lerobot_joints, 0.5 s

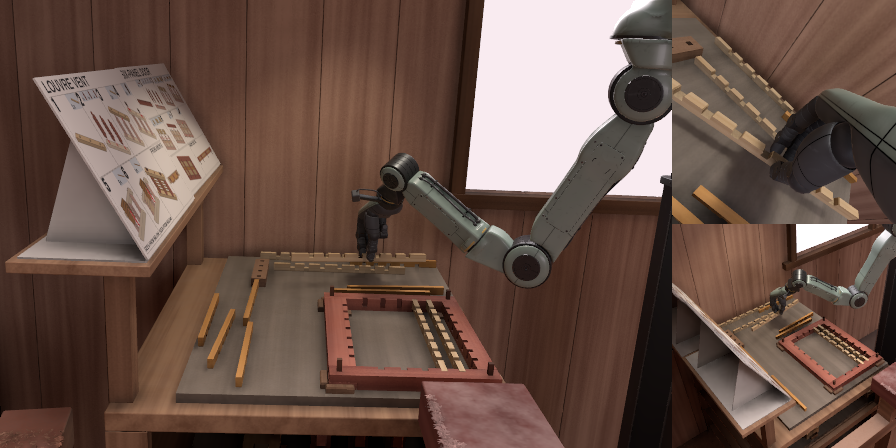R joints 24 19 106 -31 -100 44, 552 -310 102, 1 -1 -100, 17 -99 1, 6, tips 20 44 149, 31 69 150, 8 69 150, -13 49 73. Torso joints 602. Base. Camera 764 1267 592, -8 -96 -26, -100 7 5
{"j1.pos": 23.9, "j2.pos": 19.1, "j3.pos": 106.0, "j4.pos": -30.7, "j5.pos": -100.3, "j6.pos": 43.9, "grip.pos": 6, "thumb_x.pos": 19.5, "thumb_y.pos": 43.6, "thumb_z.pos": 148.8, "index_x.pos": 31.2, "index_y.pos": 69.2, "index_z.pos": 150.0, "middle_x.pos": 8.2, "middle_y.pos": 68.9, "middle_z.pos": 150.4, "ring_x.pos": -13.3, "ring_y.pos": 48.8, "ring_z.pos": 72.8, "t1.pos": 602.3, "forward.pos": 0.0, "left.pos": 0.0, "turn_left.pos": 0.0}

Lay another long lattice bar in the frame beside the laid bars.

{"j1.pos": 18.8, "j2.pos": 11.4, "j3.pos": 119.2, "j4.pos": -23.7, "j5.pos": -100.1, "j6.pos": 30.5, "grip.pos": 0, "thumb_x.pos": 20.5, "thumb_y.pos": 54.3, "thumb_z.pos": 145.7, "index_x.pos": 30.2, "index_y.pos": 63.6, "index_z.pos": 148.2, "middle_x.pos": 7.7, "middle_y.pos": 63.1, "middle_z.pos": 148.1, "ring_x.pos": -13.4, "ring_y.pos": 50.6, "ring_z.pos": 68.3, "t1.pos": 602.2, "forward.pos": 0.1, "left.pos": 0.0, "turn_left.pos": 0.0}
